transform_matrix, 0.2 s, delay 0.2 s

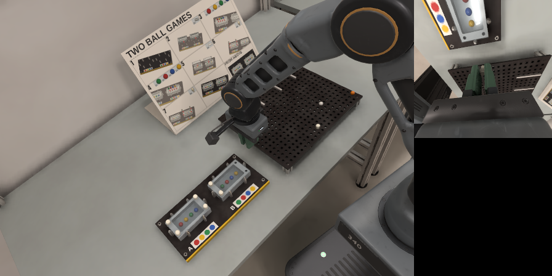R 203 -388 67, -1 -1 -100, 17 -98 1, 10. Base. Camera 459 50 751, -19 -59 -78, -83 52 -19
matrix: 0.985 0.174 -0.011 0.203 0.174 -0.985 -0.008 -0.388 -0.012 0.006 -1.000 0.067; gripper: 0.010
base: 0.000 0.000 0.000

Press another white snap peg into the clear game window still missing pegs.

matrix: 0.985 0.175 -0.006 0.255 0.175 -0.985 -0.002 -0.390 -0.006 0.001 -1.000 0.040; gripper: 0.000
base: 0.000 0.000 0.001
